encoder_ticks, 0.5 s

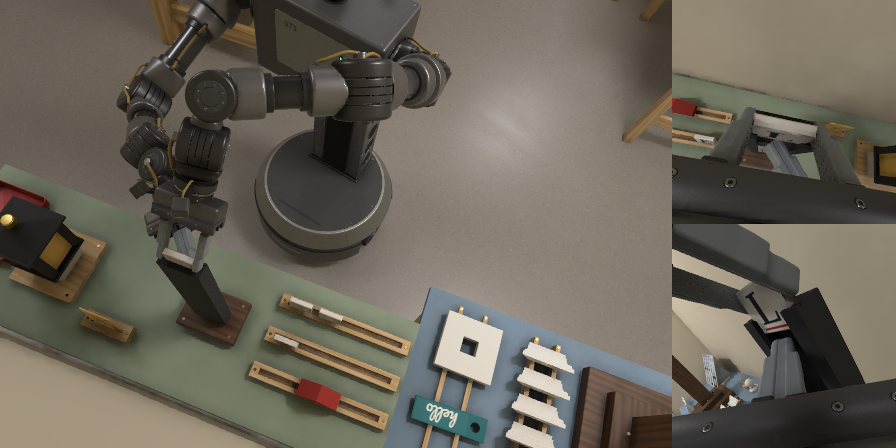R joints 67 9 -49 84 -24 -18 -100, 705 108 358, 59 81 3, 78 -55 -31, 0. L joints 131 1 -117 64 -72 7 -17, 720 113 415, 67 14 -73, 21 -98 0, 57. Torso joints 592. Base. Camera 857 448 1227, -38 -16 -91, -54 84 7
2811,2145,1495,3005,1774,1840,908,0,3540,2060,716,2774,1227,2127,1858,57,592,0,0,2048

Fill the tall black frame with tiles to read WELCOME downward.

2811,2145,1495,3005,1774,1840,908,0,3538,2061,716,2776,1228,2125,1860,68,592,0,0,2048
